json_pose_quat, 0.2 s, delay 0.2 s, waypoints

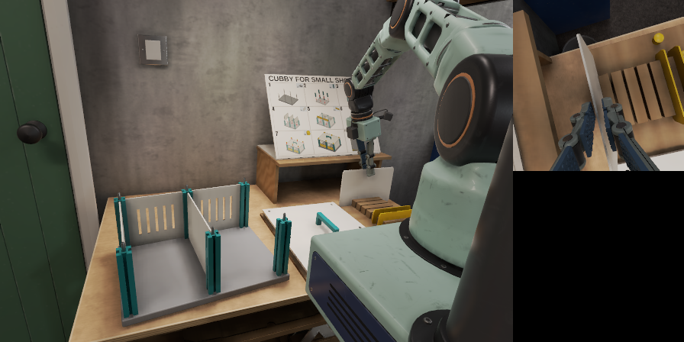R 627 -354 138, 0 -31 -95, -100 1 -1, 14. Base. Camera -166 328 453, 89 -32 -33, -32 -95 4
{"arm": {"position": [0.627, -0.354, 0.138], "rotation": [0.109, 0.693, -0.704, 0.111], "gripper": 0.014}, "base": [0.000, 0.000, 0.000]}

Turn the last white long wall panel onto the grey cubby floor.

{"arm": {"position": [0.627, -0.354, 0.140], "rotation": [0.112, 0.696, -0.701, 0.109], "gripper": 0.000}}
